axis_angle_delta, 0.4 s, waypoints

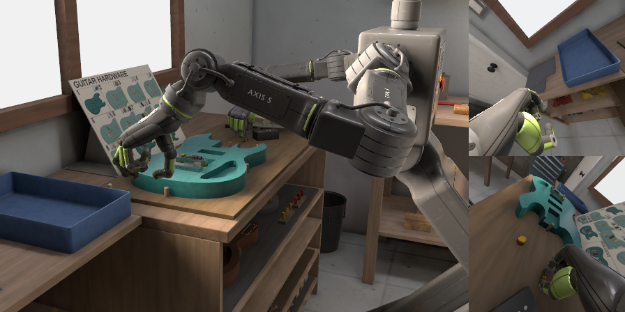R 549 -318 27, 0 0 -100, 19 98 0, 2, tips 15 33 124, 16 56 125, 6 43 74, -10 40 66, -21 40 59. L 363 578 185, 0 0 -100, -92 -39 0, 11, tips 17 -28 106, 17 -65 108, 7 -44 74, -10 -40 66, -21 -39 59. Base. Camera -121 1306 496, 38 -88 -29, -92 -40 1

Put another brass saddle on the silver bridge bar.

right position: 0.0 0.0 2.1; gripper: 0.0; thumb: 0.2 1.4 -0.4; index: 0.2 -1.1 -0.4; middle: 0.0 0.0 -0.5; ring: 0.0 0.0 -0.5; little: 0.0 0.0 -0.3
left position: 0.0 0.0 0.0; thumb: 0.0 0.0 0.0; index: 0.0 0.0 0.0; middle: 0.0 0.0 0.0; little: -0.1 0.0 0.0
base: 0.0 0.0 0.0
